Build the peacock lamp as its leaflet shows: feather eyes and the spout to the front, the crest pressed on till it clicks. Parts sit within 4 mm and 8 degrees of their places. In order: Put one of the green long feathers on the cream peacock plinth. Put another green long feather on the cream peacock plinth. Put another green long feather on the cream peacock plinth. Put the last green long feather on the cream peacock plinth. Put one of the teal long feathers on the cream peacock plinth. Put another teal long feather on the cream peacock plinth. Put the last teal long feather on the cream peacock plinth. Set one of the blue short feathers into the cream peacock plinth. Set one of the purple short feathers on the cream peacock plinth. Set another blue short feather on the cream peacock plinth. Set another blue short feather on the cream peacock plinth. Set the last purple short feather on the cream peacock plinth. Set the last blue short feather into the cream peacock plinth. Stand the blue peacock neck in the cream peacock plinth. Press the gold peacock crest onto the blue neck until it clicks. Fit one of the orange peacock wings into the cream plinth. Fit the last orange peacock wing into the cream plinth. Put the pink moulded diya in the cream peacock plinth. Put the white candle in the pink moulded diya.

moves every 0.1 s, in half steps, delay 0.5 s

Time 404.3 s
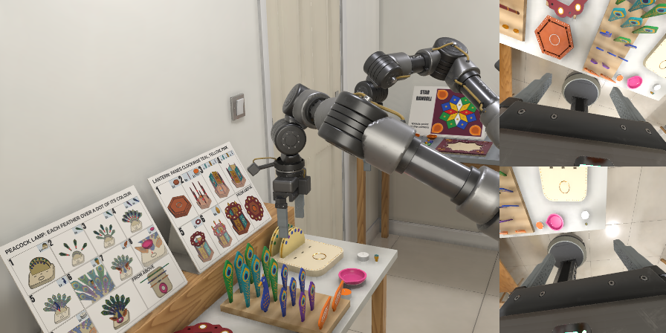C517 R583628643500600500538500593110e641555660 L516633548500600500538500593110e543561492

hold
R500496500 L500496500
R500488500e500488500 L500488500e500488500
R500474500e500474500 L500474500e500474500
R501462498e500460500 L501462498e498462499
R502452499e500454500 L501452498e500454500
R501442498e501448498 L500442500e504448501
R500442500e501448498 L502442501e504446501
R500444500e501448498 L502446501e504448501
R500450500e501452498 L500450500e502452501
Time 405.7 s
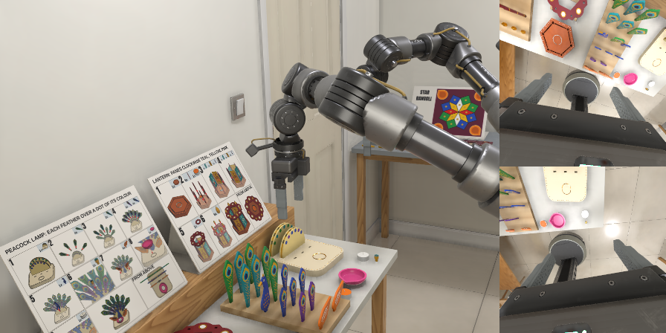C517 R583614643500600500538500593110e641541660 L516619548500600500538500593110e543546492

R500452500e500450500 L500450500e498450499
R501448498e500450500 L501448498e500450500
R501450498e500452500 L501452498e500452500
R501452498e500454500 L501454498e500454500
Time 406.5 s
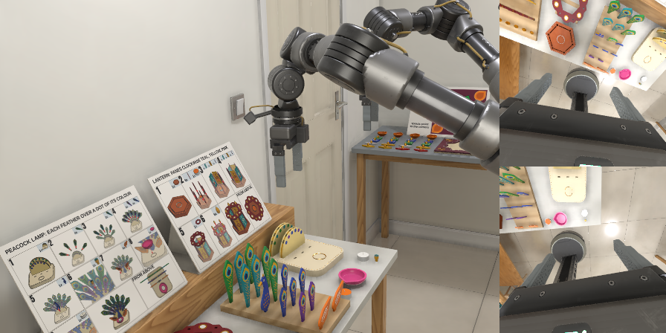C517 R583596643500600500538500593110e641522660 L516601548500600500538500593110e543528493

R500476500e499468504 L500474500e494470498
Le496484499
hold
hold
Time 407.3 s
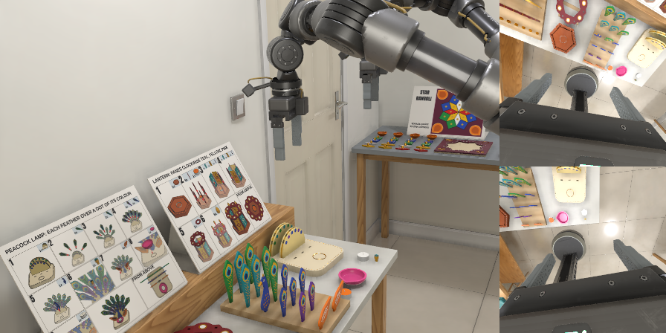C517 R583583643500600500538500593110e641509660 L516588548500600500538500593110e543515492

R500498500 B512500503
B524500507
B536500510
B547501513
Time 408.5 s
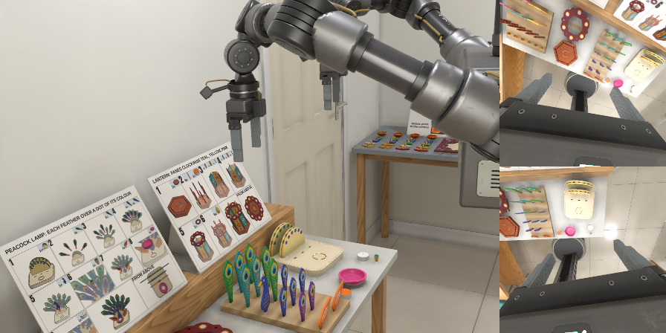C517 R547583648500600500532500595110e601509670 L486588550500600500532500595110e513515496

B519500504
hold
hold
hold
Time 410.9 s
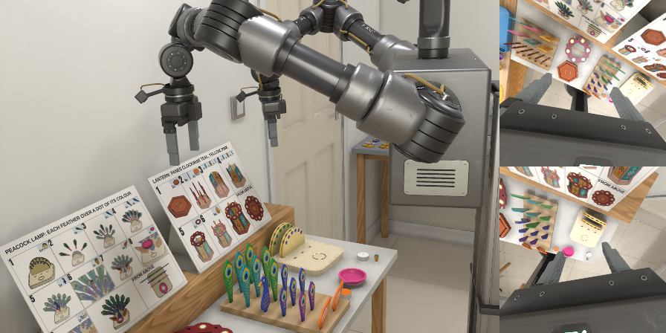C517 R510613645504600505489495599055e552521673 L457587550500600500527500596110e490515498

R481586430502460494500
R481580423502458492500
R479574421502458492500
R479574417502458492500
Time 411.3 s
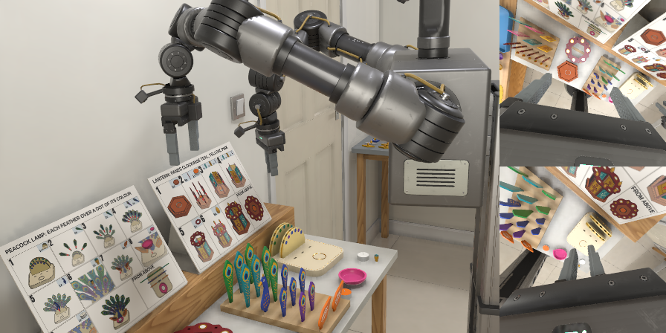C517 R508634636506599509461494592020e538535666 L457587550500600500527500596110e490515498

R477570422502460494500
R478568427502462494500
R483556445502470494500e472560438
R488542461501478496500
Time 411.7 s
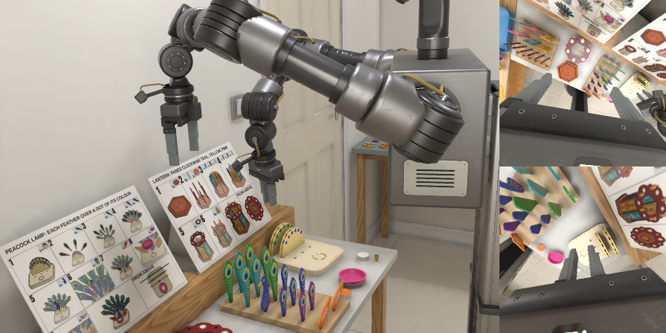C517 R504653620509599512434496575020e524547651 L457587550500600500527500596110e490515498

R493522481501488498500
R498508493
hold
hold
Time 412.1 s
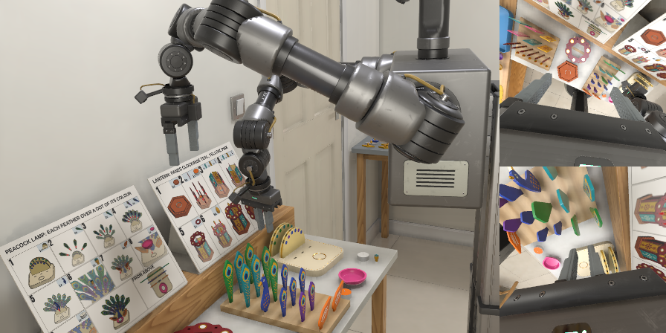C517 R500665607510598515419499558020e516558635 L457588550500600500527500596110e490515498

hold
hold
hold
hold
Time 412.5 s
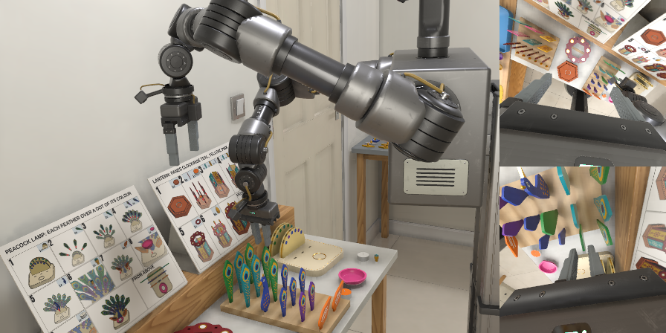C517 R499669603510598517414500552020e515561632 L457588550500600500527500596110e490515498

R503520503498498499500
R507542506
R508556509500498500500
R505552510e505548504
R506546508e509552511
R504538507e511550514
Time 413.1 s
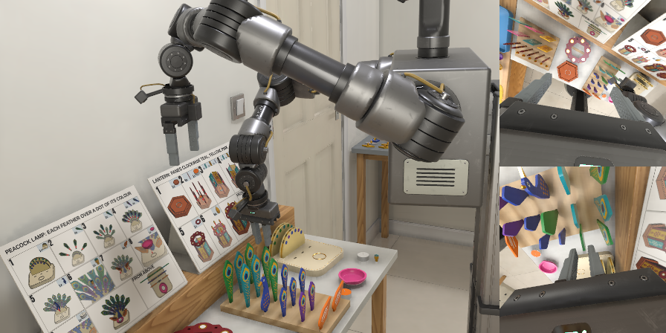C517 R499670604510598516414500551020e515562632 L457587550500600500527500596110e490515498

R503524503e506532508
Re503512505
hold
R498498499500500500480
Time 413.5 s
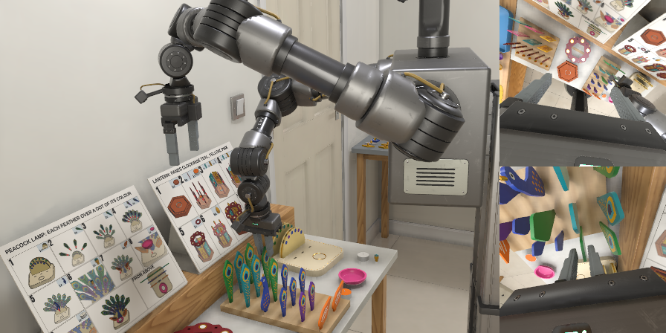C517 R500680605510598516414500551020e516571633 L457587550500600500527500596110e490515498

hold
hold
hold
hold
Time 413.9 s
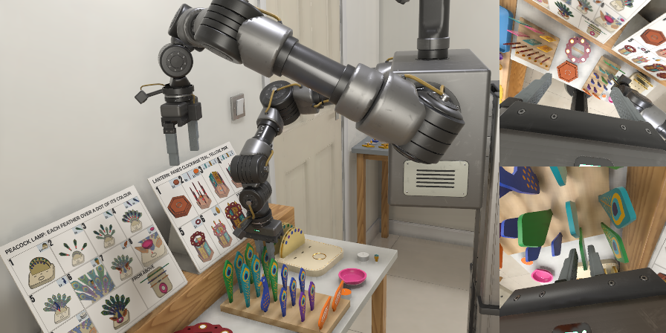C517 R501683606510598516414500551020e517576635 L457587550500600500527500596110e490515498

hold
R500476500
R501454502499500502500
R511442518492500506500
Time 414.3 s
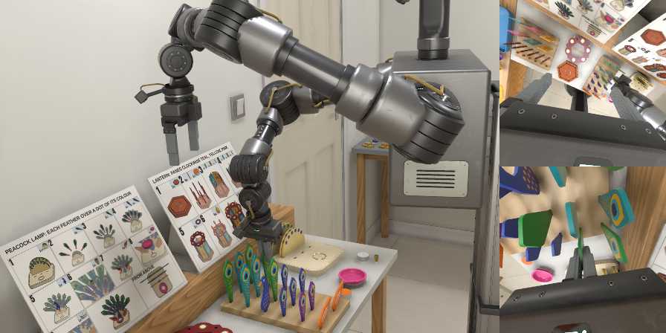C517 R501683606510598516414500551004e517576634 L457587550500600500527500596110e490515498

R524448540485502510500
R537464567477502516500
R545478586473502519500e592476656
R551490596469504520500
R550492598469504520500
R548492600467504521500
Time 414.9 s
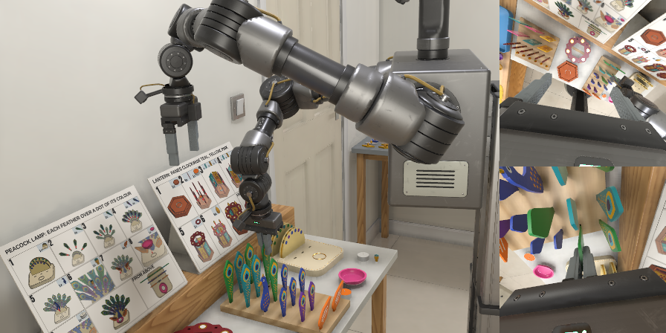C517 R502675608507599514414499551004e520569644 L457588549500600500527500596110e490515498

R546490599467504521500
R543488600466504523500e683504600
R543488602466504523500
R541484602469502522500
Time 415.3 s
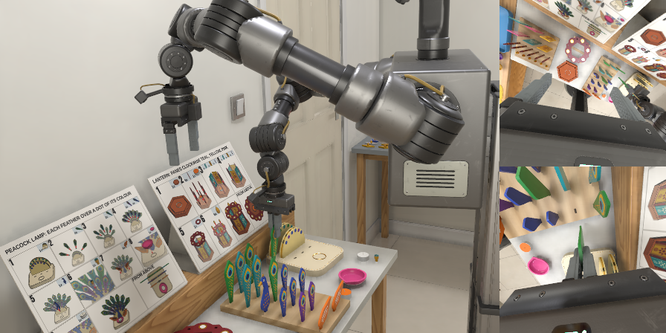C517 R511671627493600493415498553004e541566675 L457588550500600500527500596110e490515498

R543484602469502520500
R542484600469502520500
R542486604472504519500
R542492604475502515500
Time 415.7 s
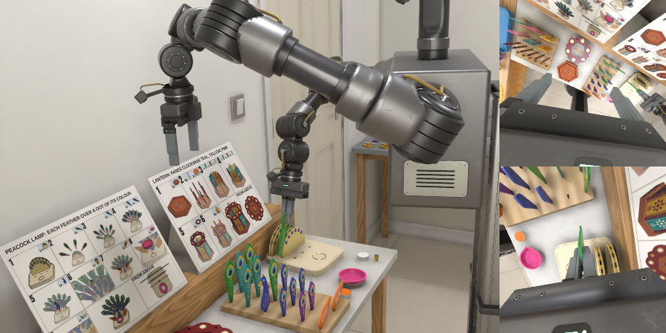C517 R520669646478593471417498556004e575567695 L457587550500600500527500596110e490515498

R543502602477502514500
R544520598480502513500
R543534596483502509500
R538548590487502509500
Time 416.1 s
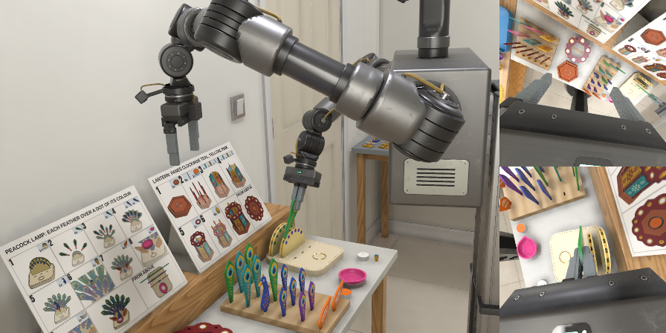C517 R527666663467583455418498557004e601568700 L457587550500600500527500596110e490515498

R531554578490502507500
R526550560492500506500
R517538542495500503500
R508522521498500501500
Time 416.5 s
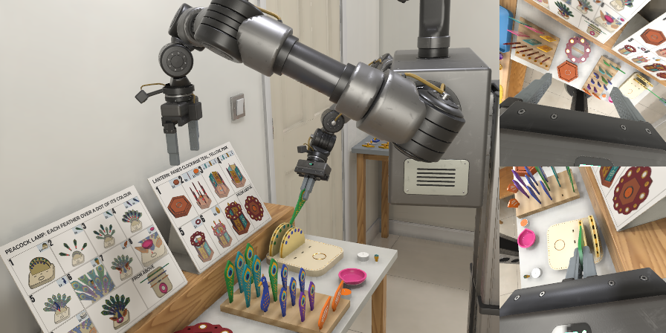C517 R536668683459572444419499558004e606571700 L457587550500600500527500596110e490515498

hold
hold
hold
hold
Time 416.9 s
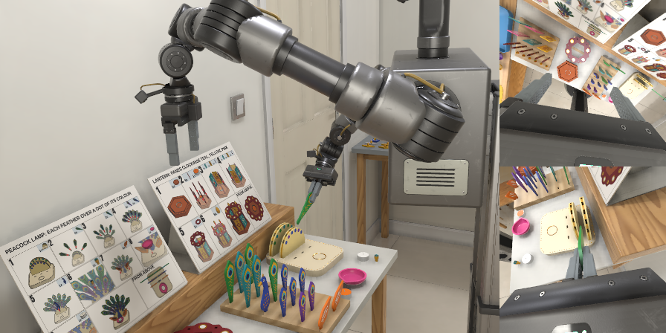C517 R542677698456566439419500558004e601581698 L457587550500600500527500596110e490515498

hold
hold
hold
hold
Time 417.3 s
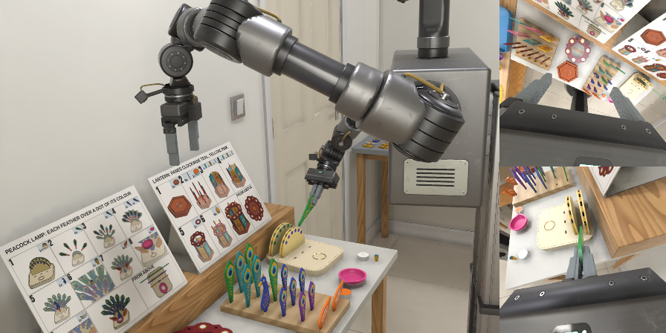C517 R542679699456566439419500559004e601582698 L457587550500600500527500596110e490515498

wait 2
R487502502
R474506503498500501500
R472508496
R480510490
R487508488
R493506490
R496502493
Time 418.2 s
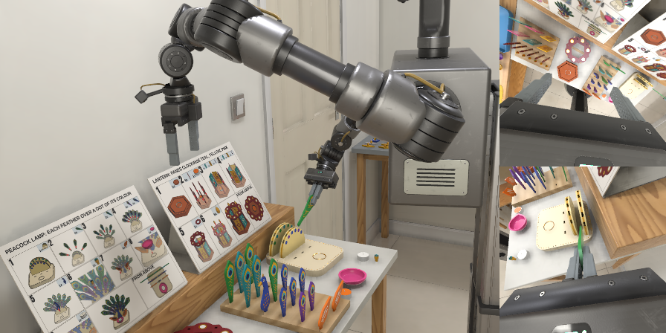C517 R539680700456565438419500559004e599584697 L457587550500600500527500596110e490515498

hold
hold
hold
hold
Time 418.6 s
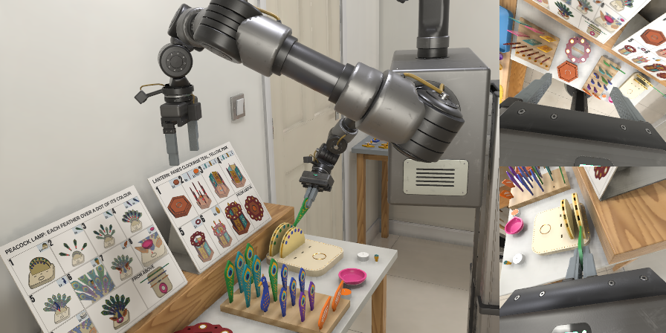C517 R537681698456565438419500559004e597586696 L457587550500600500527500596110e490515498

hold
R499498498
hold
hold
R494502492
